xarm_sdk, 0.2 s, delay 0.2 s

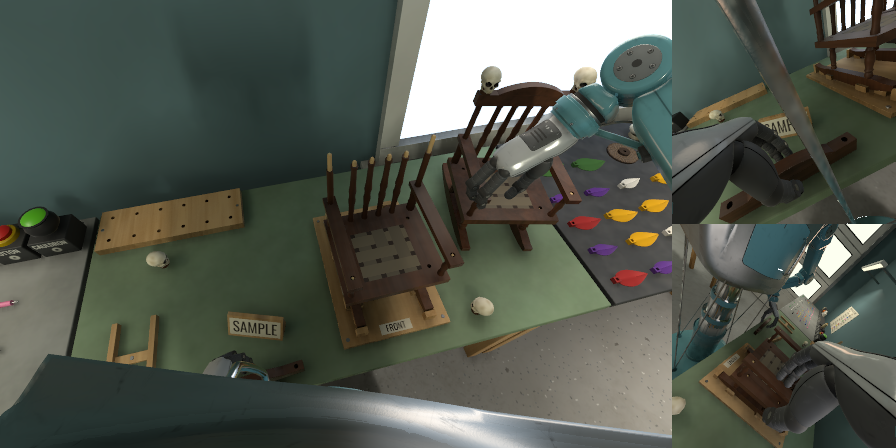R 462 -220 1047, 0 2 -100, -34 94 2, 41, tips 15 18 124, 24 75 125, 6 75 125. L 163 185 791, 14 -31 -94, -91 -41 0, 32, tips 15 -23 124, 24 -70 125, 6 -70 125. Base. Camera 106 8 1460, 55 6 -84, 11 -99 0
right.set_servo_cartesian([461.7, -220.0, 1047.4, 179.0, 0.5, -159.9])
right.set_gripper_position(367)
right.move_thumb(15.0, 18.5, 124.3)
right.move_index(23.7, 75.0, 125.3)
right.move_middle(6.0, 74.8, 125.1)
left.set_servo_cartesian([163.5, 185.3, 791.1, 179.8, -19.8, -65.9])
left.set_gripper_position(283)
left.move_thumb(15.1, -23.3, 124.2)
left.move_index(23.8, -70.4, 125.4)
left.move_middle(6.4, -70.1, 125.1)
base.move(0.0, 0.0, 0.0)

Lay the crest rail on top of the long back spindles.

right.move_thumb(15.2, 18.1, 124.3)
right.move_index(23.7, 74.7, 125.2)
right.move_middle(6.0, 74.9, 125.1)
left.set_servo_cartesian([163.5, 185.3, 791.0, 179.8, -19.8, -65.9])
left.set_gripper_position(194)
left.move_thumb(15.0, -28.3, 124.2)
left.move_index(23.8, -65.4, 125.3)
left.move_middle(6.4, -65.1, 125.1)
base.move(-0.1, 0.2, 0.0)
